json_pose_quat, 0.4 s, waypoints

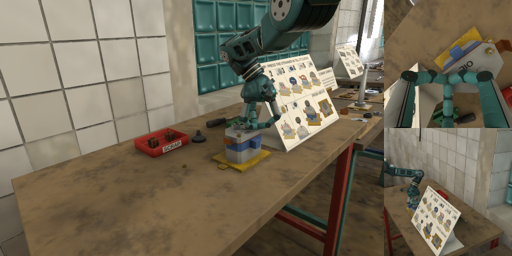R 515 -172 89, 0 0 -100, 89 45 0, 5, tips 0 -11 135, 9 5 136, -10 6 135. Base. Camera 66 351 346, 79 -51 -34, -56 -82 -8
{"arm": {"position": [0.515, -0.172, 0.089], "rotation": [0.001, 0.525, 0.851, 0.002], "gripper": 0.005, "thumb": [0.000, -0.011, 0.135], "index": [0.009, 0.005, 0.136], "middle": [-0.010, 0.006, 0.135]}, "base": [0.000, 0.000, 0.000]}

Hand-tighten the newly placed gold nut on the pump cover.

{"arm": {"rotation": [0.000, 0.413, 0.911, 0.000], "gripper": 0.009, "thumb": [0.000, -0.014, 0.134], "index": [0.011, 0.007, 0.135], "middle": [-0.011, 0.007, 0.135]}}
